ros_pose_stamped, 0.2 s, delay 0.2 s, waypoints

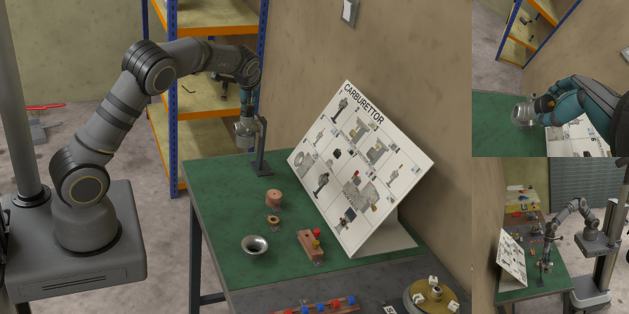R 524 304 217, -1 -1 -100, 62 79 -1, 35, tips 12 16 104, 20 62 105, 5 63 105. Base. Camera 88 -865 903, 27 78 -56, 95 -29 6
pose: {position: {x: 0.5237, y: 0.3038, z: 0.2171}, orientation: {x: -0.326, y: -0.945, z: 0.007, w: 0.001}}
gripper: {position: 0.0348}
thumb: {thumb_x: 0.0125, thumb_y: 0.0155, thumb_z: 0.1045}
index: {index_x: 0.0199, index_y: 0.0624, index_z: 0.1053}
middle: {middle_x: 0.0051, middle_y: 0.0634, middle_z: 0.1053}
base: {forward: 0.0000, left: 0.0000, turn_left: 0.000}

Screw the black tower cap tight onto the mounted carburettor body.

pose: {position: {x: 0.5243, y: 0.3028, z: 0.2177}, orientation: {x: -0.745, y: -0.667, z: 0.002, w: -0.001}}
gripper: {position: 0.0187}
thumb: {thumb_x: 0.0145, thumb_y: 0.0349, thumb_z: 0.1000}
index: {index_x: 0.0190, index_y: 0.0506, index_z: 0.1032}
middle: {middle_x: 0.0051, middle_y: 0.0505, middle_z: 0.1022}
